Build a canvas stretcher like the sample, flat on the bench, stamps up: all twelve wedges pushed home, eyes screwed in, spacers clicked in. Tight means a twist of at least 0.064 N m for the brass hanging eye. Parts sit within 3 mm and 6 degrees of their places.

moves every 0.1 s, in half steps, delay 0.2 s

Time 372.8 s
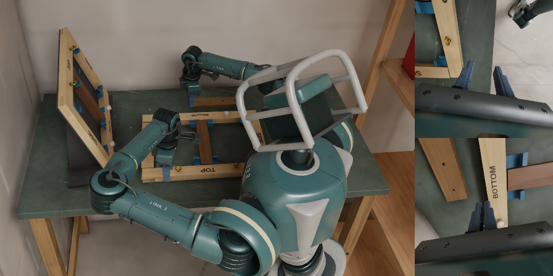C543 R498778596501600501516501401000e564721561 L482764493501600498489498401040e452705424

R500542500
R500524500
hold
hold
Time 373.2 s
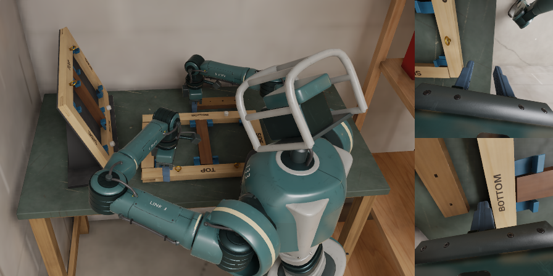C543 R499787596501600500512500401000e565726561 L482764493501600498489498401040e452705424

hold
R500500492
R501500484
R503500484
R502500488
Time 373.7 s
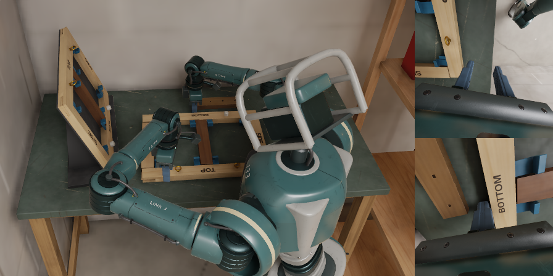C543 R499788595501600500513500401000e566726561 L482764493501600498489498401040e452705424

hold
R500498498
R499492504
R498482510
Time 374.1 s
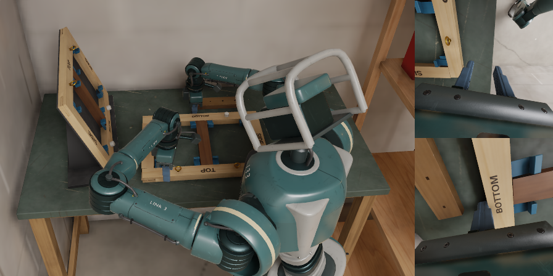C543 R499788593501600501513501401000e568726562 L482764493501600498489498401040e452705424

R498474508
R499468504
R505460497
R510450490
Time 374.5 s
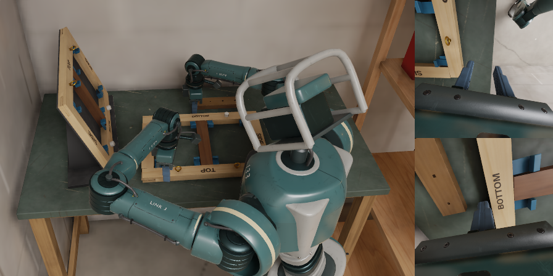C543 R499785594501600500513500401000e567725562 L482764493501600498489498401040e452705424

R523438476
R534430462500500500540
R534438464e549472512
R523458474
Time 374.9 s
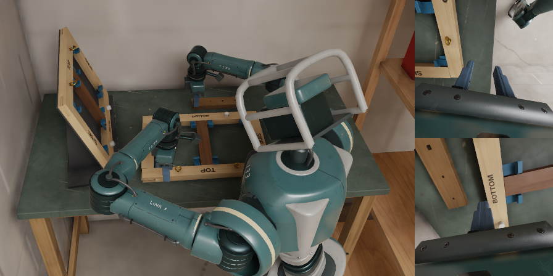C543 R502774592501600501513501401000e572720563 L482764493501600498489498401040e452705424

R513480486
R505494497
hold
hold
